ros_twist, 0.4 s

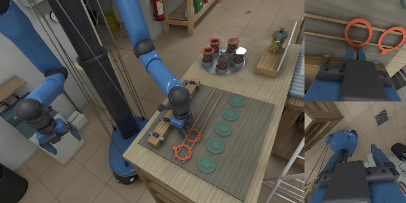R 315 -288 135, 0 0 -100, 0 -100 0, 94. L 497 163 25, 0 0 -100, 41 -91 0, 15. Base. Camera 871 -75 719, -65 23 -73, 51 84 -19

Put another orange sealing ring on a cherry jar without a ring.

right_twist: {linear: {x: 0.000, y: 0.000, z: 0.000}, angular: {x: 0.00, y: 0.00, z: 0.00}}
right_gripper: {position: 0.094}
left_twist: {linear: {x: -0.005, y: 0.009, z: 0.019}, angular: {x: 0.01, y: -0.02, z: 0.05}}
left_gripper: {position: 0.000}
cmd_vel: {linear: {x: 0.000, y: 0.000}, angular: {z: 0.000}}
